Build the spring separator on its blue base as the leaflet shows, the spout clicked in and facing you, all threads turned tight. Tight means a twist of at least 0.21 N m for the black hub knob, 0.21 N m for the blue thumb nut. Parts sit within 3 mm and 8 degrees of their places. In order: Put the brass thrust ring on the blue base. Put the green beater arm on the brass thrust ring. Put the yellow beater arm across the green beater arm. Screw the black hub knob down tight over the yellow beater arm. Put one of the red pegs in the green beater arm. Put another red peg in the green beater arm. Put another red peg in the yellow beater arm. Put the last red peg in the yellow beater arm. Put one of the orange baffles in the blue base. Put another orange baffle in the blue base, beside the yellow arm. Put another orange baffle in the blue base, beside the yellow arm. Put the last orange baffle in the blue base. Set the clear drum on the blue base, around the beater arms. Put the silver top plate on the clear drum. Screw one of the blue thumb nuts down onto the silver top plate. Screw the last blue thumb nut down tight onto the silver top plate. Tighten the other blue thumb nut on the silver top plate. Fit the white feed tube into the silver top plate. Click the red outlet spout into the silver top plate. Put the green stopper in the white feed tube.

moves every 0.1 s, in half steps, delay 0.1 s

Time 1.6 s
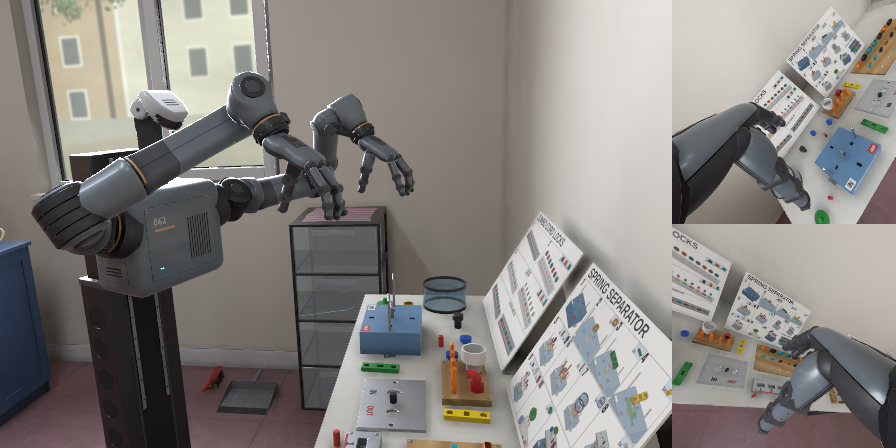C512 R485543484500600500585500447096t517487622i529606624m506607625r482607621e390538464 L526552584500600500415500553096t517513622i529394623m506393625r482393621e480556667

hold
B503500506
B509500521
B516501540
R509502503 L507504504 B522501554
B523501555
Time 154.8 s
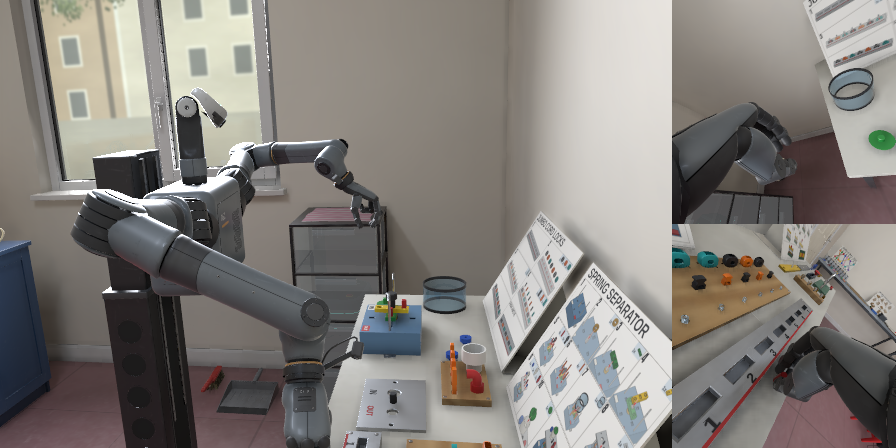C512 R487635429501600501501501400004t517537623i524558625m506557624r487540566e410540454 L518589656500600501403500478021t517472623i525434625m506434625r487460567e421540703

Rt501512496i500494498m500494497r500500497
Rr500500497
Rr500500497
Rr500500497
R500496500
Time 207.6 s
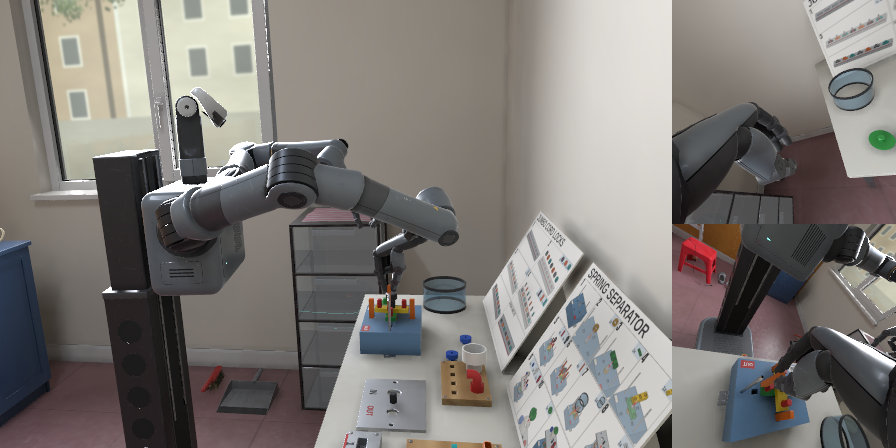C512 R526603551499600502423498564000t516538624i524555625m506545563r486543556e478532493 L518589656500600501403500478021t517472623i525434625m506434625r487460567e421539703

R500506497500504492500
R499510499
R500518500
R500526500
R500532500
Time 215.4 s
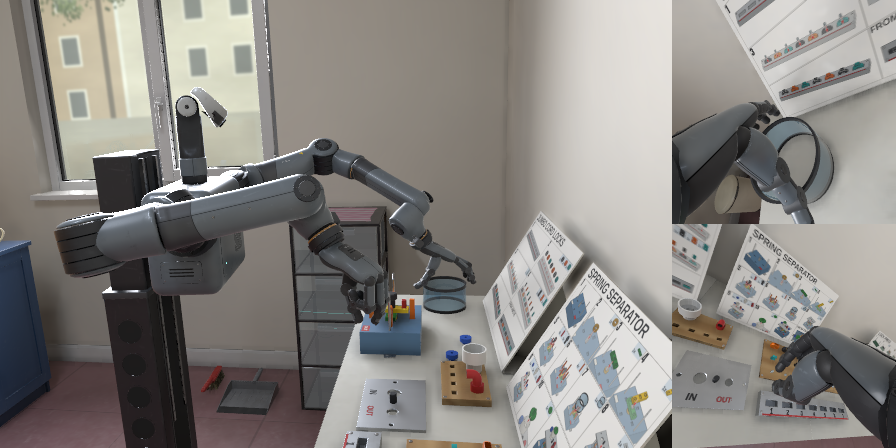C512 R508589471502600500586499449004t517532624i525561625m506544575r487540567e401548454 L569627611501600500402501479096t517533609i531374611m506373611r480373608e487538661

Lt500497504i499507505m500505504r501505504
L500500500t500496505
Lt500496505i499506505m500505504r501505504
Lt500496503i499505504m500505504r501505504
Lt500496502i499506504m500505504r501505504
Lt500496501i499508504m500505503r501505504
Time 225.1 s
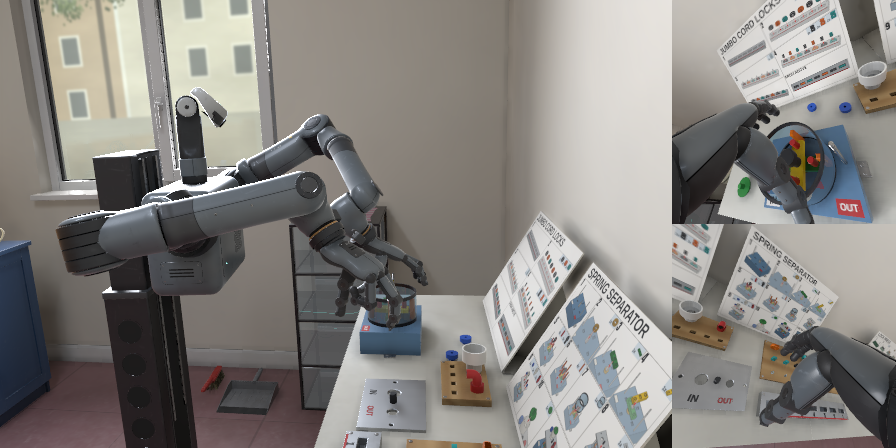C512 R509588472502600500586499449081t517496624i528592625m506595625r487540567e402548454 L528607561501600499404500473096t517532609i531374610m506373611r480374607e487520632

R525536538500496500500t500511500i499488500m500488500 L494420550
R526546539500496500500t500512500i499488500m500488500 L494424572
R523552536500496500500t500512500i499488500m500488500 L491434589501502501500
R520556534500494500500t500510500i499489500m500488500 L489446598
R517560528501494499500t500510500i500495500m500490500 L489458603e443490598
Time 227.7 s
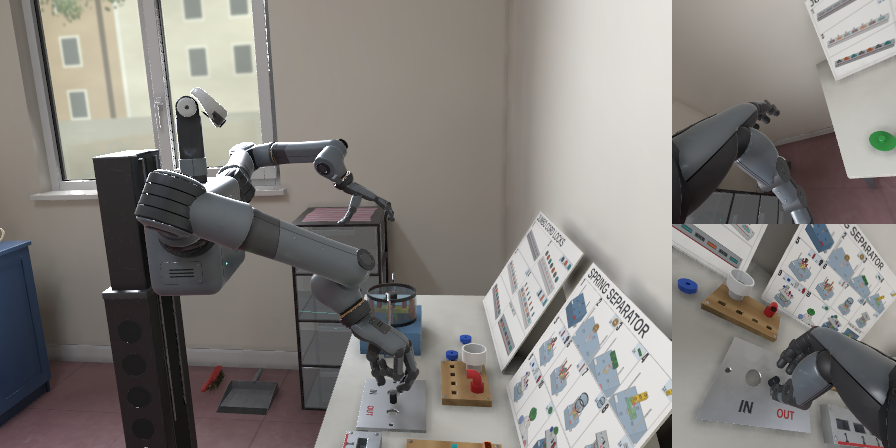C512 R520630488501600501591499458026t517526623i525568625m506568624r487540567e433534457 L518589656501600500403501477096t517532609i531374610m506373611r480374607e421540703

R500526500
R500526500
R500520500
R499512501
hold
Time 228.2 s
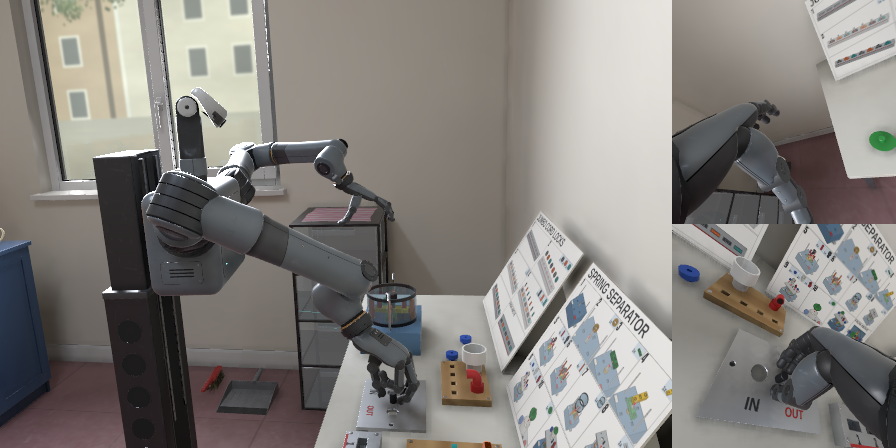C512 R520636488500600500591500459026t517526623i525568625m506568624r487540567e437535458 L518589656501600500403501477096t517532609i531374610m506373611r480374607e421540703

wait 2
Rt500504500i500496500m500496500
hold
Rt500504500i500495500m500496500
Rt500503500i500495500m500496500
Rt500503500i500495500m500496500
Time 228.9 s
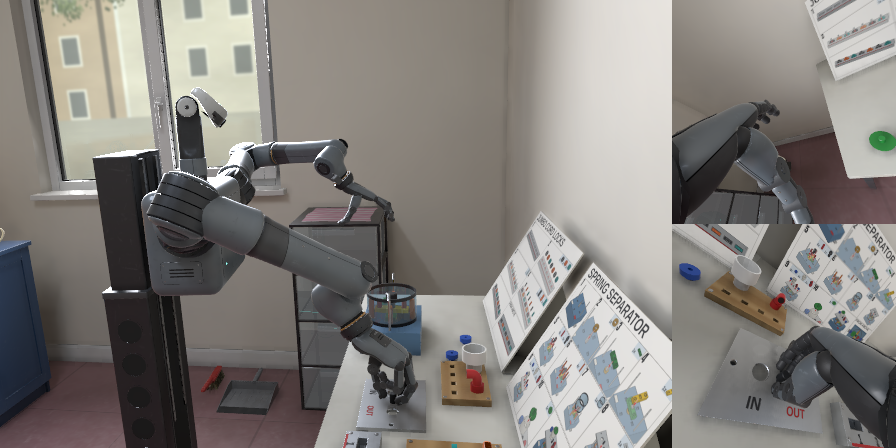C512 R520636488500600500591500459018t517529623i525564625m506564624r487540567e438535458 L518589656501600500403501477096t517532609i531374610m506373611r480374607e421540703

Rt500503500i500495500m500496500
Rt500503500i500495500m500501500
Rt500504500i500499500m500501500
hold
R499500499t500504500
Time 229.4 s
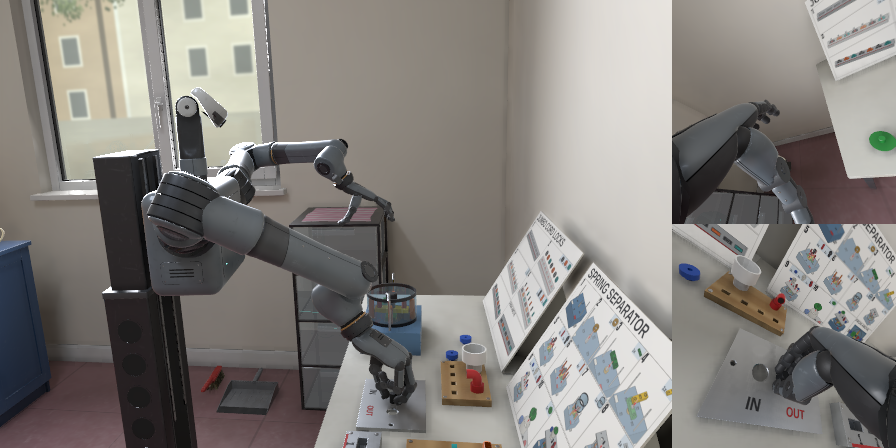C512 R520636488500600500591500459010t517534623i525559625m506562624r487540567e438535458 L518589656501600500403501477096t517532609i531374610m506373611r480374607e421540703

Rt500504500
Rt499500500i500499500
Rt500507497i500494498m500496498r500500499
Rt501515494i499490497m500492497r500500497
Rt503521491i499487495m500489496
Ri499489496m500491496r500500497
Rm500491496r500500497
Rr500500497
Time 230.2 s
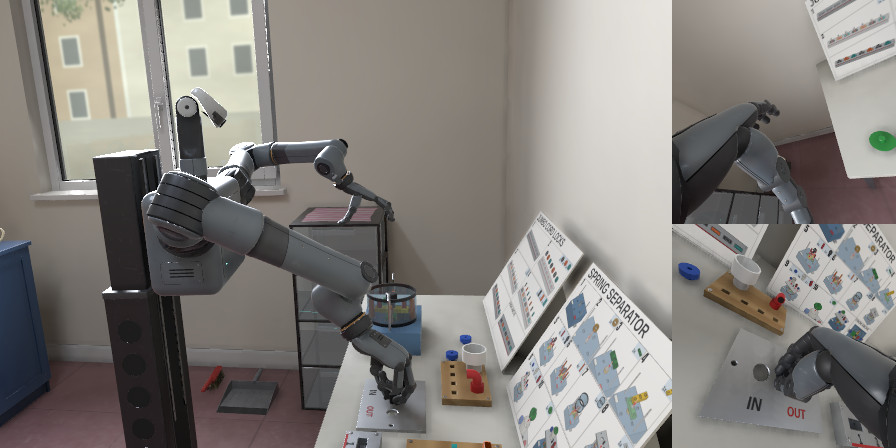C512 R520636488500600500591500459003t517539622i524556624m506560624r487540564e438535458 L518589656501600500403501477096t517532609i531374610m506373611r480374607e421540703

Rr500500497
Rr500500497
hold
R500490500m500490496r500501498
R499466501
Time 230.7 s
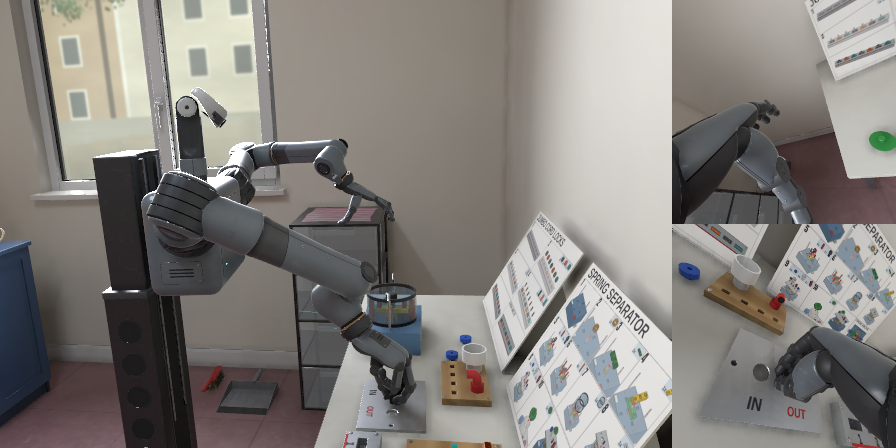C512 R520636488500600500591500459003t517539622i524555624m506561624r487540559e438535458 L518589656501600500403501477096t517532609i531374610m506373611r480374607e421540703

R500438508
R500410520500500497500t503521491i499490496m500488494r500501499
R500398534t504524489i499488495m500487493
R504400551t504527487i499487494m500485492r500501499
R507410565m500485493r500501499
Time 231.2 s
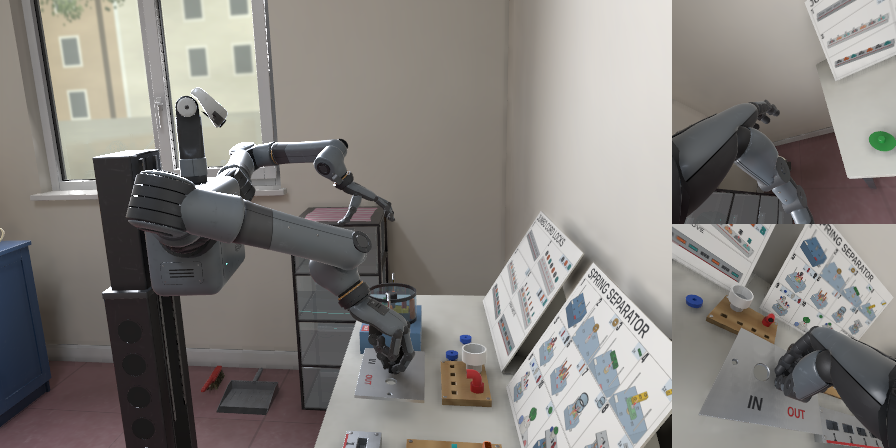C512 R520619492502600500591498459002t517540622i524555624m506561624r487542557e429533457 L518589656501600500403501477096t517532609i531374610m506373611r480374607e421540703

R510420579
R508430589499502499500i499488495e550460529
R508438597 Le501508501
R509448600499500499500m500484492
R510458605
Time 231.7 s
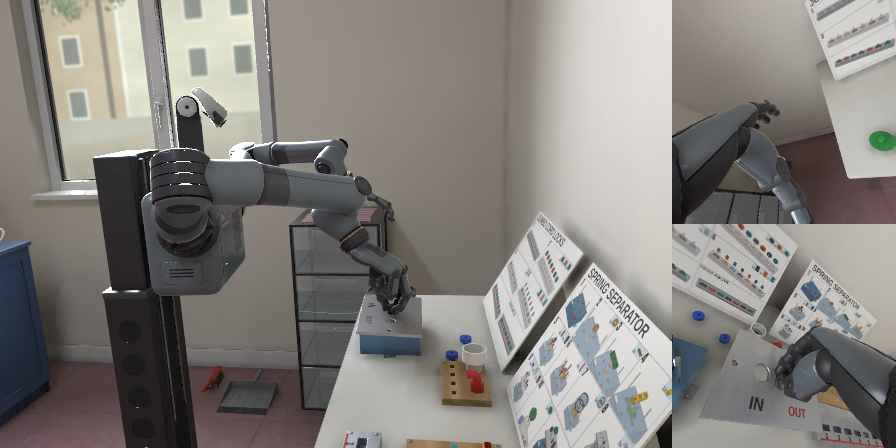C512 R522598514503600500591498458001t516540622i524554623m506561624r486543556e439525462 L518589656500600500403501477096t517532609i531374610m506373611r480374607e421540703

R510464607499500499500
R509472609
R510480610e569468581
R510490610e566474587
R509504606500500497500e561486587
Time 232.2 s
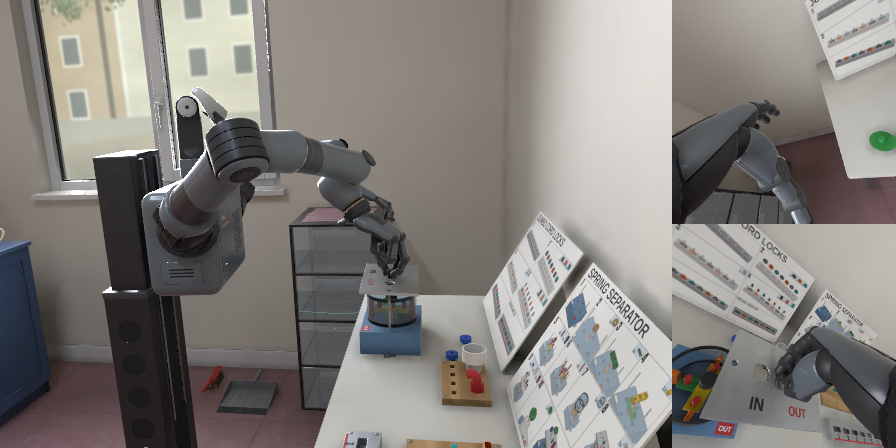C512 R525590543503600498591497458001t516540622i524554623m506561624r486543556e459516480 L518589656501600500403501477096t517532609i531374610m506373611r480374607e421541703

R507522590e555500578
R505534566e543508562
R502536533
R500530506
hold
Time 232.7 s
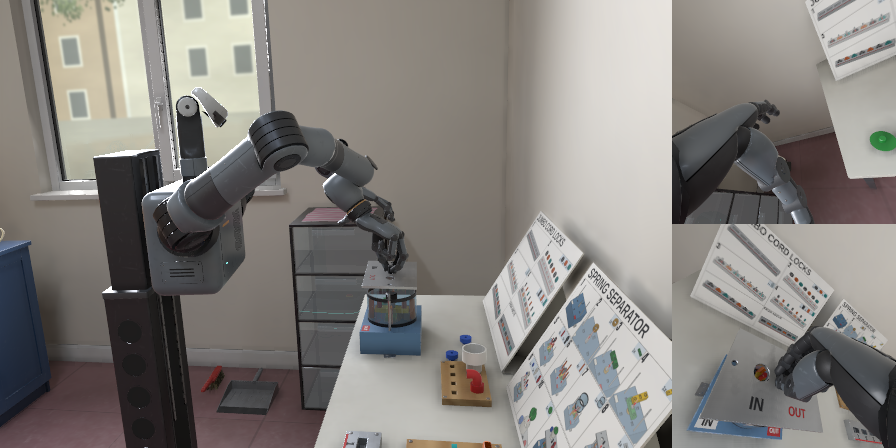C512 R527596564503600498591496458001t516540622i524554623m506561624r486543556e472515499 L518589656501600500403501477096t517532609i531374610m506373611r480374607e421540703

Rt506526487m500483491
hold
hold
hold
R499498499
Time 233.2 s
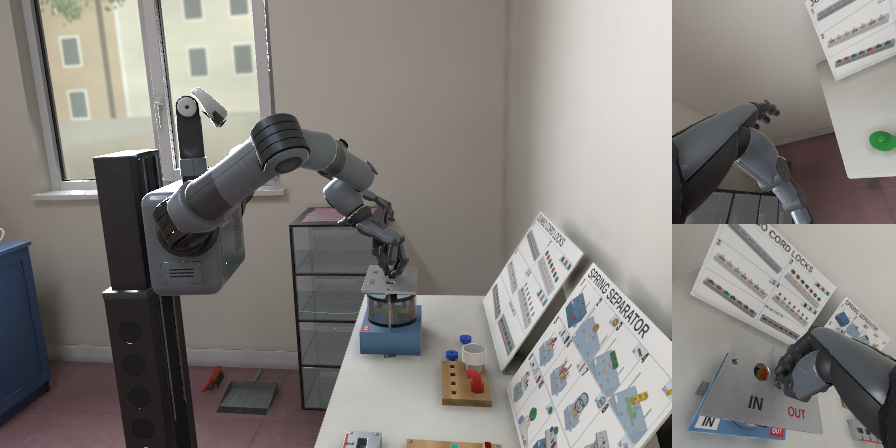C512 R527598564504600498591496458001t517540622i524554624m506561624r486543556e473516499 L518589656501600500403501477096t517532609i531374610m506373611r480374607e421540703

hold
hold
R497500500496500496500
R497500500491500494500
R499502501493500496500
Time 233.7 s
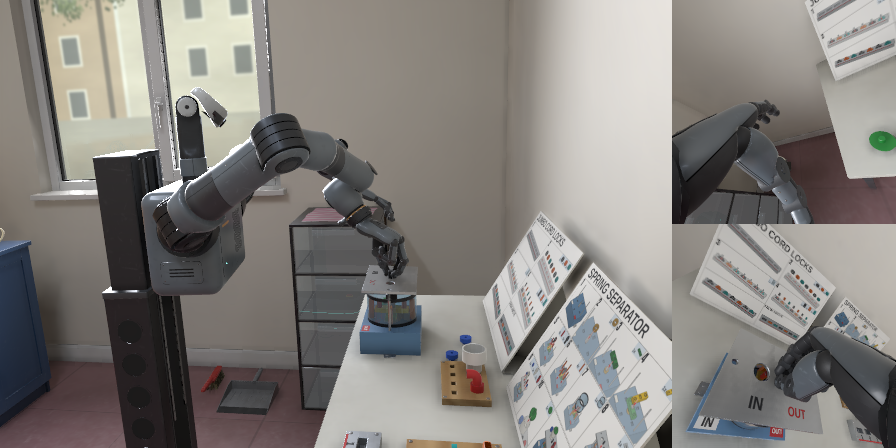C512 R527599563505600497590494458001t517540622i524554624m506561624r486543556e473516499 L518589656501600500403501477096t517532609i531374610m506373611r480374607e421540703

R499506501
R497512500
R499514499
R499510499
hold
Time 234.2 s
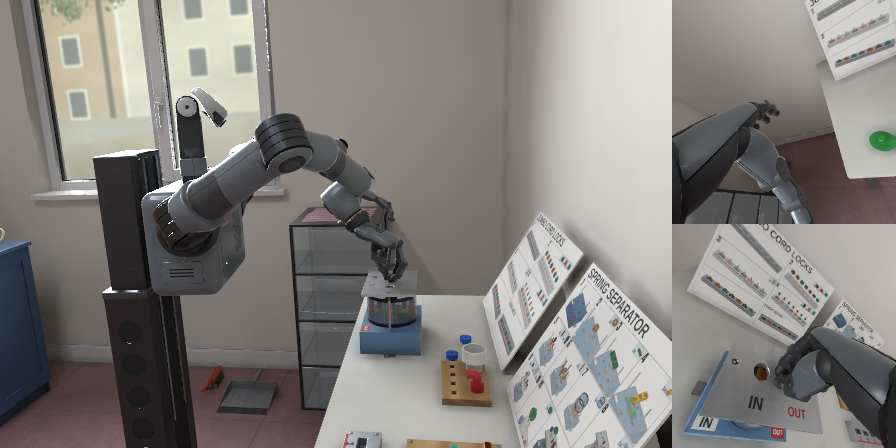C512 R526601563507600494590492458001t517540622i524554624m506561624r486543556e474516502 L518589656501600500403501477096t517532609i531374610m506373611r480374607e421540703

hold
hold
R500506500
R500514500
R500516500
R500512500
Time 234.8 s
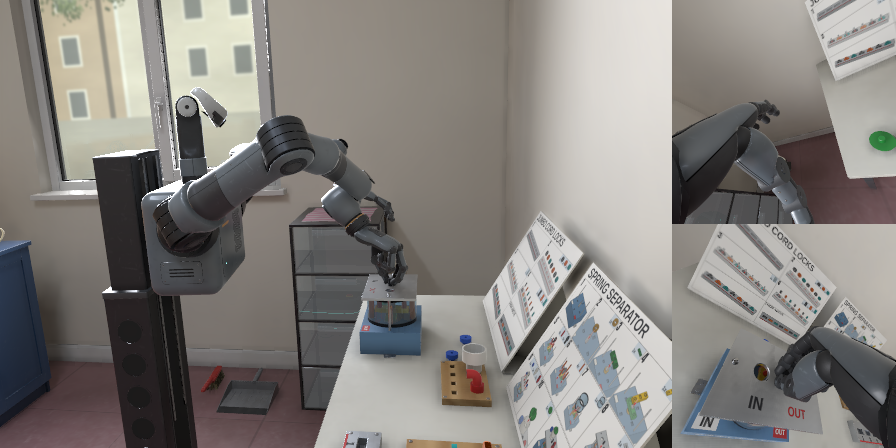C512 R526604563507600494590492458001t517540622i524554624m506561624r486543556e475517502 L518589656501600500403501477096t517532609i531374610m506373611r480374607e421540703

Rt505525488i499489495m500482490
hold
hold
hold
hold
R499504501
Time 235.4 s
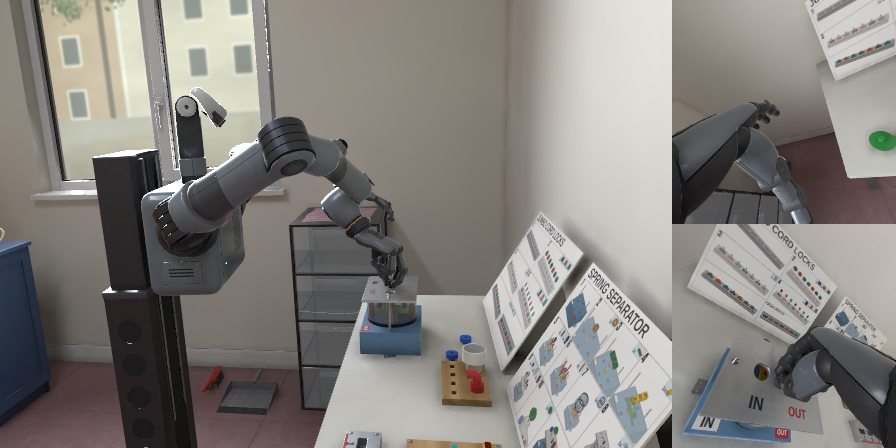C512 R527605563507600494590491458001t517540622i524554623m506561624r486543556e475518502 L518589656501600500403501477096t517532609i531374610m506373611r480374607e421540703

R500502503
hold
R501502504
R500498503
R499502501
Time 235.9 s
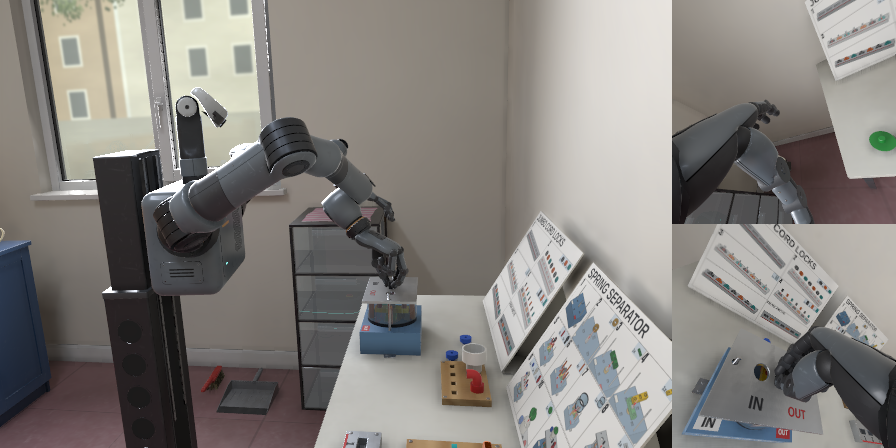C512 R527605564506600494590492458001t517540622i524554623m506561624r486543556e476518503 L518589656501600500403501477096t517532609i531374610m506373611r480374607e421540703

hold
hold
Rt504525488i499490496
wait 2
R500504500t502513495i500495498m500490495
Rt501500500i500499500m500499500
Rt500499500i500501500m500501500
Rt500498500i500501500m500501500
Rt500498500i500502500m500501500
Rt500497500i500503500m500501499
Rt500488501i501511500m500508499r500499504
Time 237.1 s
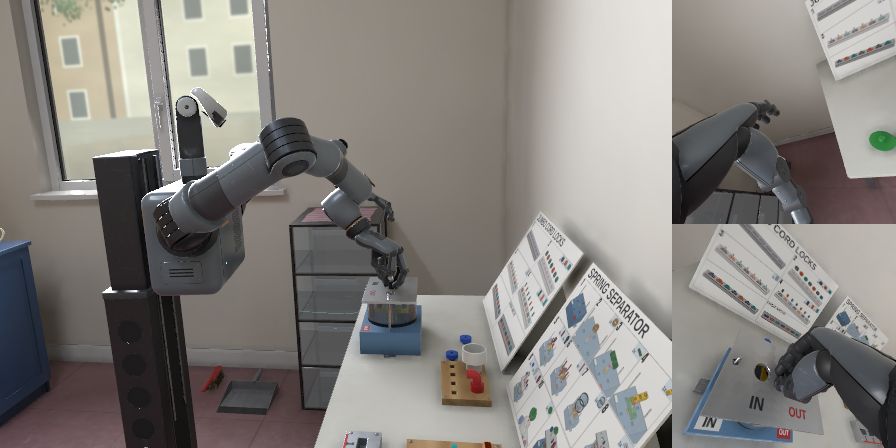C512 R527605564507600494590491458005t517538622i524556624m506564625r486543556e476518503 L518589656501600500403501477096t517532609i531374610m506373611r480374607e421540703

Rt500485501i501513500m500509499r500499505
Rt500483502i501511501m500506501r500499505
Rt500485502i500504501m500500501r500499505
R499504499t500487502i500500501m500496501r500499505
Rt500488502i500498500m500496500r500499504
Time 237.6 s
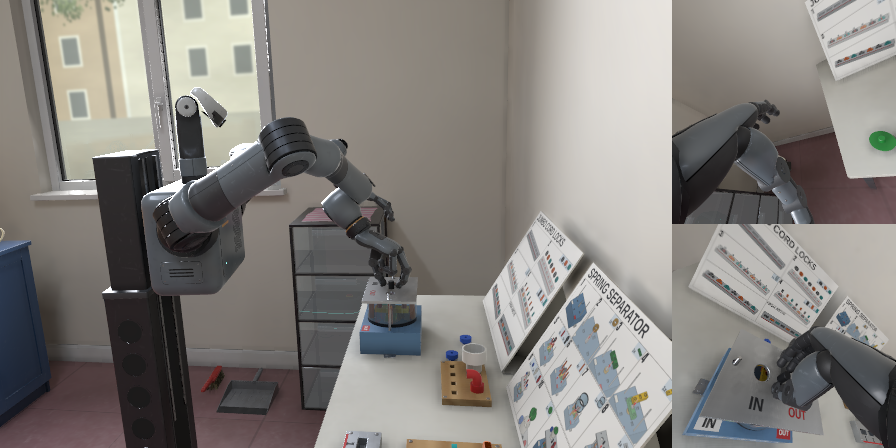C512 R527605564507600494590491458027t517528622i526570625m506572625r487541562e476518503 L518589656501600500403501477096t517532609i531374610m506373611r480374607e421540703

hold
hold
Rt499493501
R497498500t499488501i500505500m500505500
R497480500
R508464497t499493500
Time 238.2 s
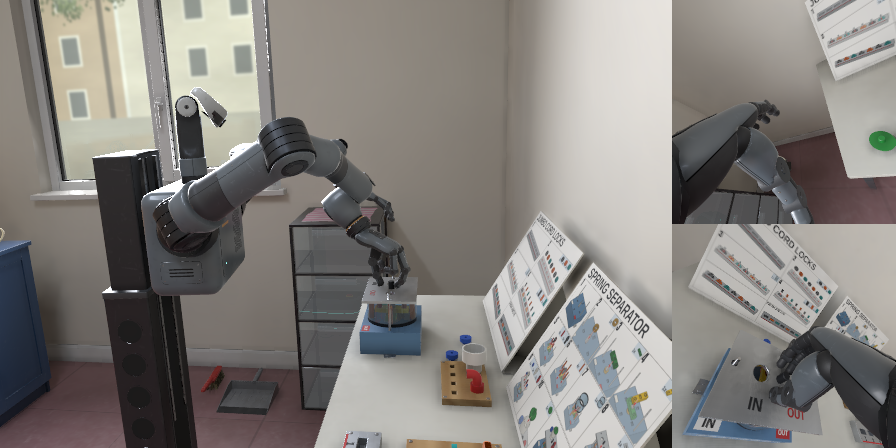C512 R527604564506600494590492458034t517519624i526569625m506569625r487540566e475518502 L518589656501600500403501477096t517532609i531374610m506373611r480374607e421540703

R525458491500498500500t500504499
R551470482501494501500t500508499
R579492476503490503500
R596516470501488504500t500504500e513526493
R599530470503486503500
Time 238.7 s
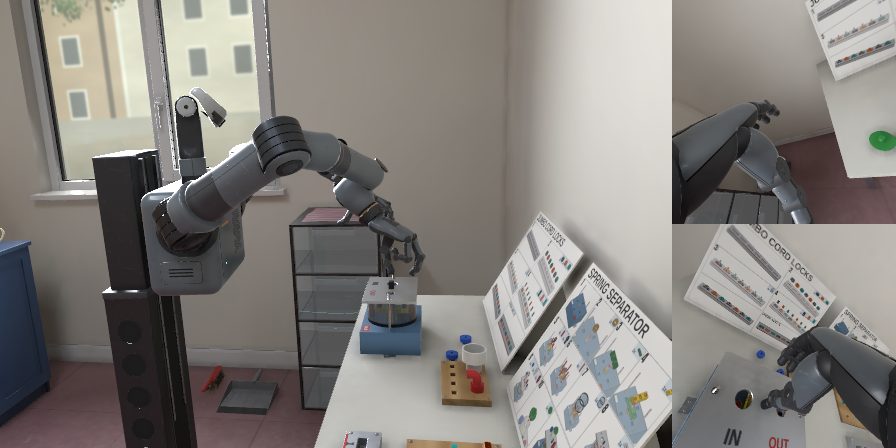C512 R537597561506600495592493462038t516518623i526573625m506573625r487540566e474518499 L517589656501600500403501477096t517532609i531374610m506373611r480374607e421540703

R593542473503486503500
R586554475503484503500
R577566478504484501500
R568578482504484501500
R549584487504486501500
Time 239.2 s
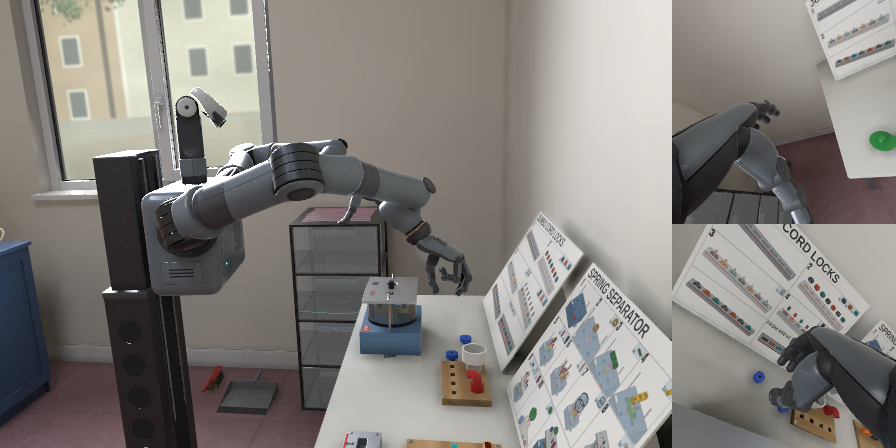C512 R562609553502600498597497475037t517520624i526573625m506573625r487540566e480531499 L518589656501600500403501477096t517532609i531374610m506373611r480374607e421541703

R531584491504490501500
R515572496503494500500
R506552500
R500530503
R499512501
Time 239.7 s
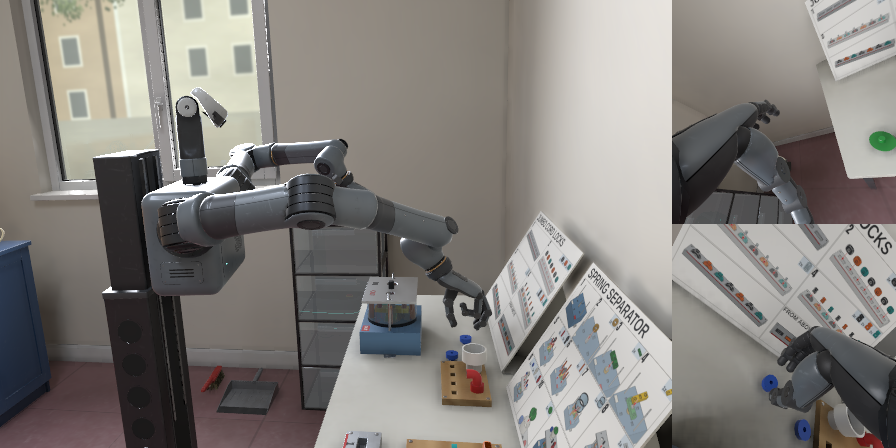C512 R570629551500600500598500483037t517520624i526573625m506573625r487540566e485544501 L518589656501600500403501477096t517532609i531374610m506373611r480374607e421541703

hold
hold
R500506500
R501514499501498499500
R500522500
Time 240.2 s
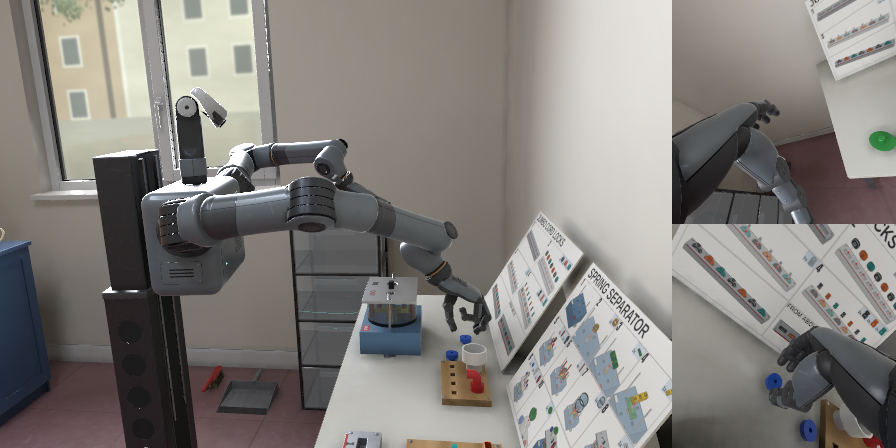C512 R570631551501600501599499483037t517520624i526573625m506573625r487540566e485545501 L518589656501600500403501477096t517532609i531374610m506373611r480374607e421541703

R499526499
R500526500
R500520500
R499510501
hold
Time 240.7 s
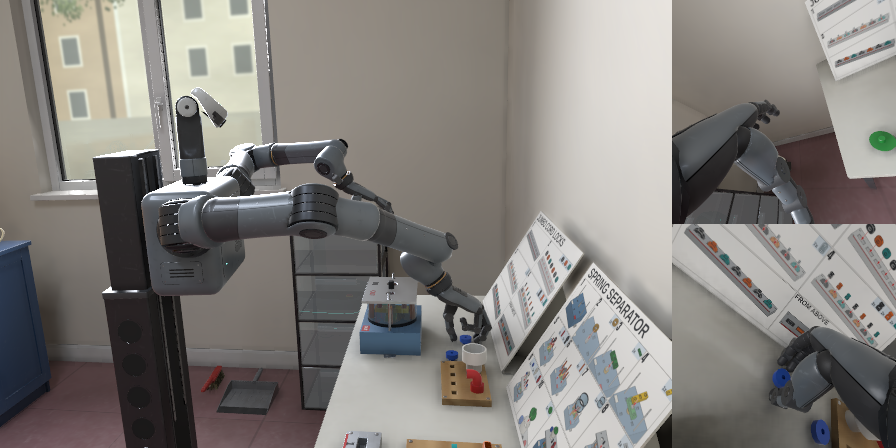C512 R570637551501600501599499484037t517520624i526573625m506573625r487540566e486549502 L518589656501600500403501477096t517532609i531374610m506373611r480374607e421541703

R500500500
hold
Rt500503500i500497500m500497500
Rt500505500i500495500m500495500
R499500499m500495500
Rt500504500i500495500m500495500
Rt500504500i500495500m500495500
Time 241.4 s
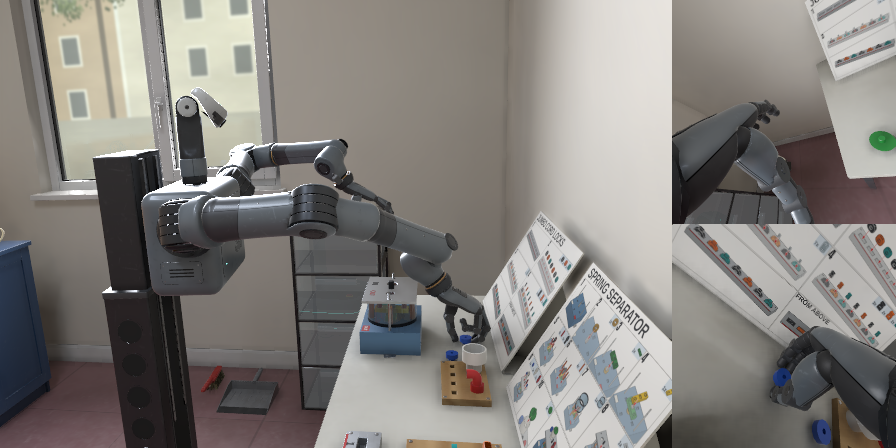C512 R570637551501600501599499483029t517524624i526569625m506569625r487540566e486549502 L518589656501600500403501477096t517532609i531374610m506373611r480374607e421541703

Rt500504500i500495500m500495500
Rt500504500i500495500m500494500
Rt500503499i500498499m500498499
R500500500t501509498i500496499m500497498r500500498
Rt502516496i500494498m500495497r500500497
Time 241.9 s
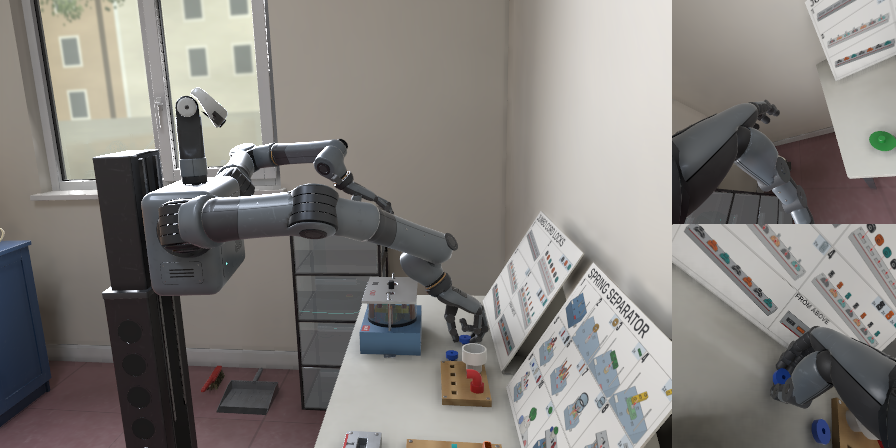C512 R570637551501600501599499483022t516526624i525564625m506563625r487540566e486549502 L518589656501600500403501477096t517532609i531374610m506373611r480374607e421541703

Rt502516495m500493497
Rt501516495i499491497m500492497r500500497
Rr500500497
Rt501515496
Rr500500497
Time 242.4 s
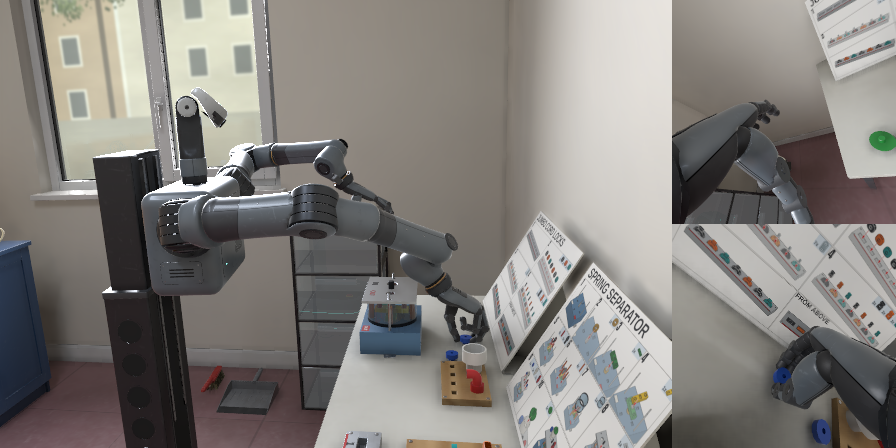C512 R570637551501600501599499483019t516528623i525564624m506564624r487541562e486549502 L518589656501600500403501477096t517532609i531374610m506373611r480374607e421541703

R500496500
R500476500500498500500
R496452499500496500500t502516496i499492498r500501498
R487428499500488500500
R477410498500482500500
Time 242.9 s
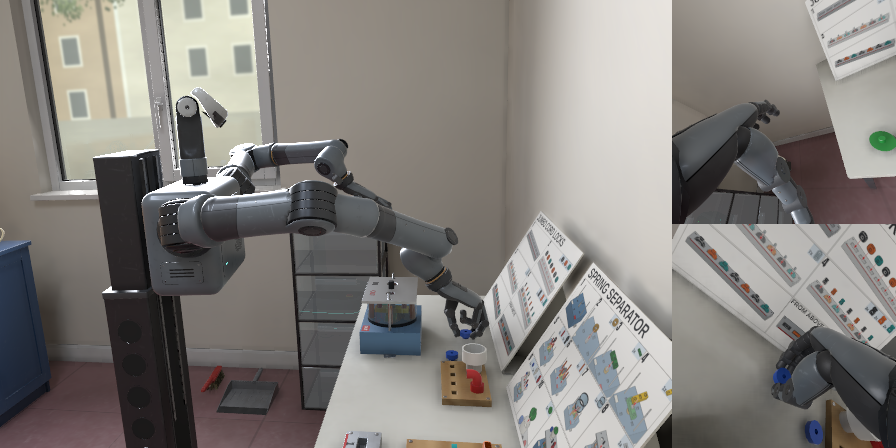C512 R570632551501600501599499485020t516528623i525564624m506564624r487541559e485546500 L518589656501600500403501477096t517532609i531374610m506373611r480374607e421541703

R463406492500476500500r500501499e464444451
R449410489500472500500
R436418488500470500500
R426426487500468503500
R418436487500468503500
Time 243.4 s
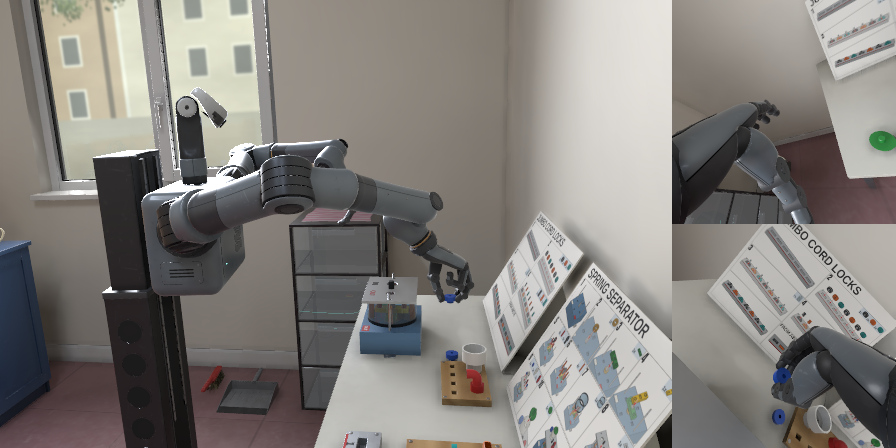C512 R558608549503600501600497508019t516528623i525564625m506564624r487542557e474532486 L518589656501600500403501477096t517532609i531374610m506373611r480374607e421541703

R411444486500470503500
R405458483500472503500
R404470482500472503500
R412490484500478503500
R428508488500484503500e450500468
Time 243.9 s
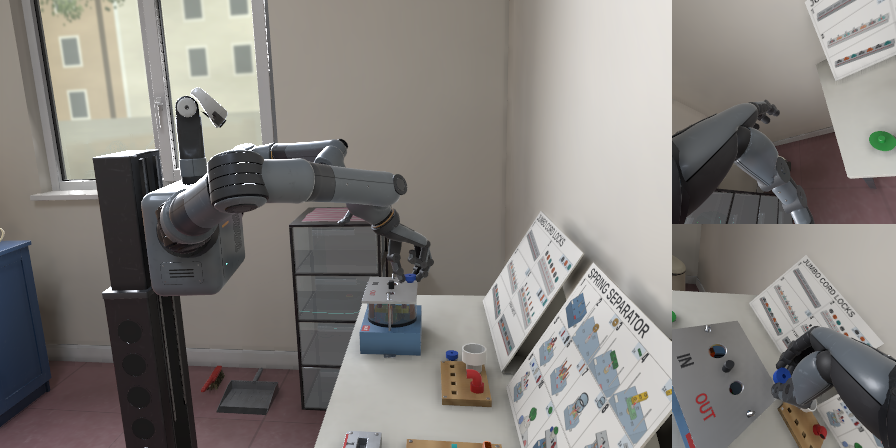C512 R534595545502600501594498535019t516528623i525564625m506564624r487542557e455529469 L518589656501600500403501477096t517532609i531374610m506373611r480374607e421541703

R457524495
R484528499
R499522499
hold
hold
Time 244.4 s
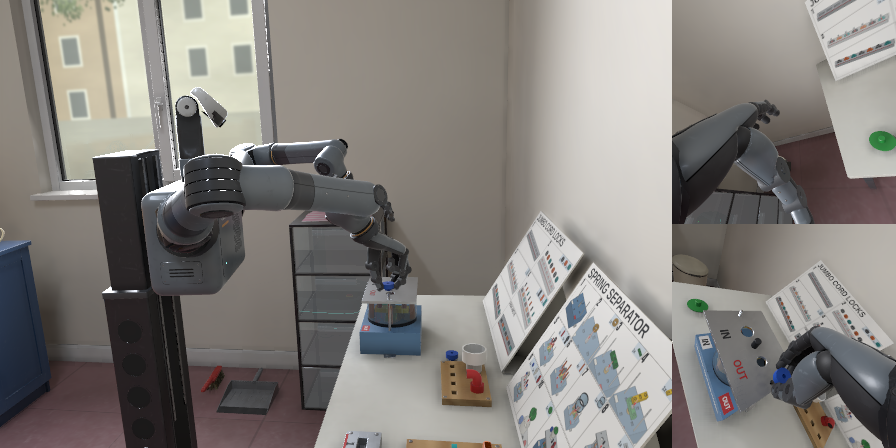C512 R524599544501600501591499541019t516528623i525564625m506564624r487542557e449530465 L518589656501600500403501477096t517532609i531374610m506373611r480374607e421540703

hold
hold
R501502501
R501504501499498499500
R500506500
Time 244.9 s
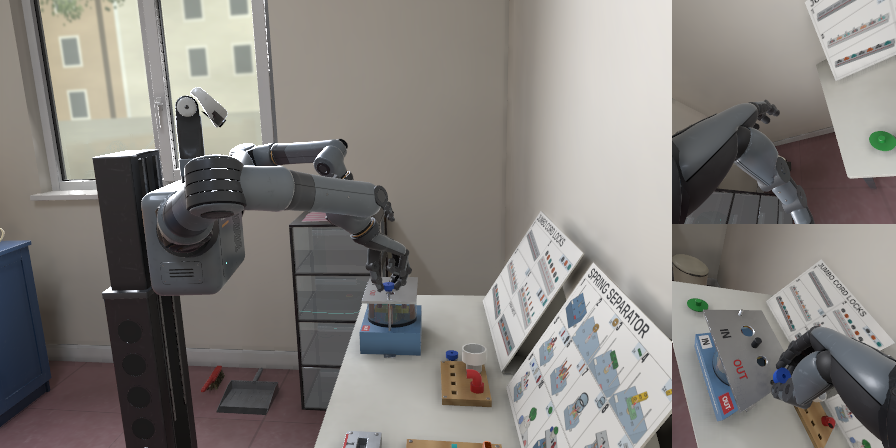C512 R524600544501600501591499541019t516528623i525564625m506564624r487542557e449530465 L518589656501600500403501477096t517532609i531374610m506373611r480374607e421540703

R499508499
R499512499
R499516501
R499516501
R500512500
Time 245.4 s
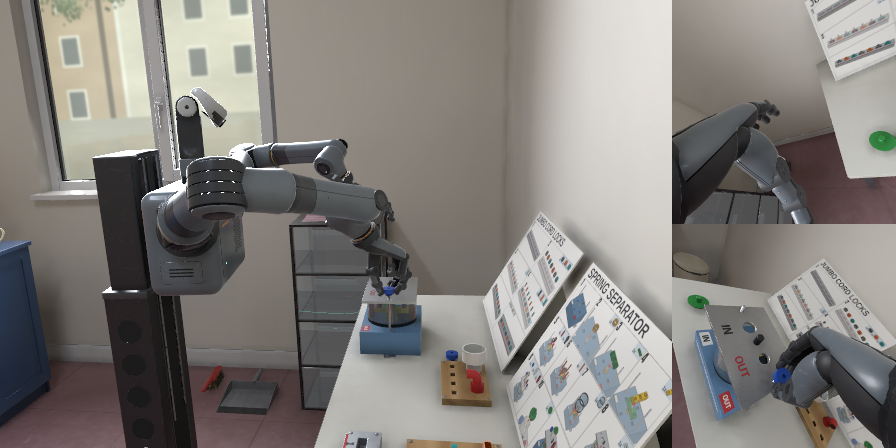C512 R524603544501600501591499542019t516528623i525564625m506564624r487542557e450530465 L518589656501600500403501477096t517532609i531374610m506373611r480374607e421540703

R500506500
hold
hold
R499502501500534500500t503516496r500501499
R499500501500566500500
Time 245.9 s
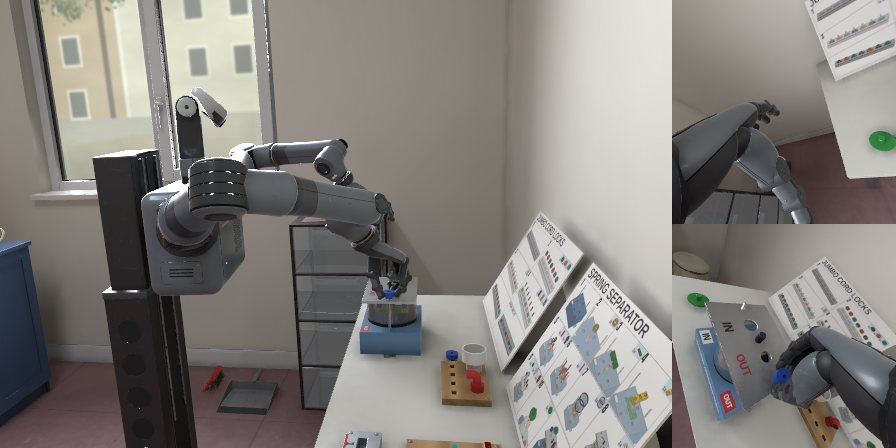C512 R524604544501600501592499539019t516528623i525564625m506564624r486542557e451531465 L518589656501600500403501477096t517532609i531374610m506373611r480374607e421540703

R501500501499582499500
R501500501499594499500
R501498501499602499500
R503498500499606499500
R503500500497606500500
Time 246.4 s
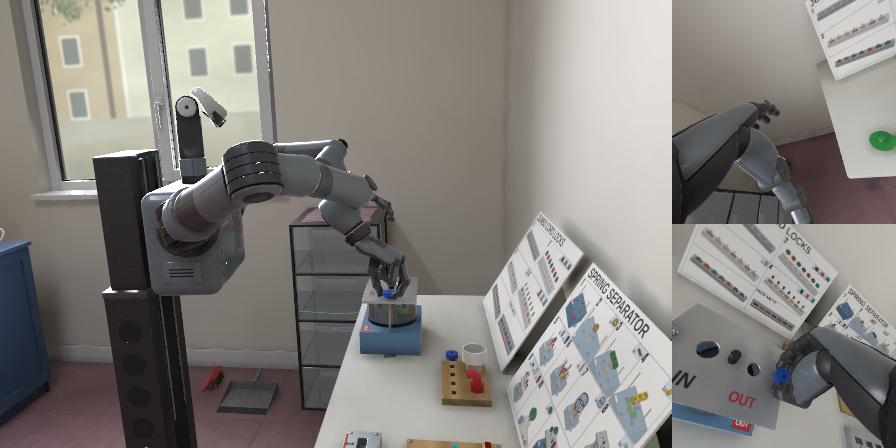C512 R524604544501600500590499457020t517528623i525564625m506564625r486543556e463526477 L518589656501600500403501477096t517532609i531374610m506373611r480374607e421540703

R503500500497606500500e562504585
R503500500497606500500
R501500499497606500500
R500500500497606500500e532500570
R501500499497606500500e521488568
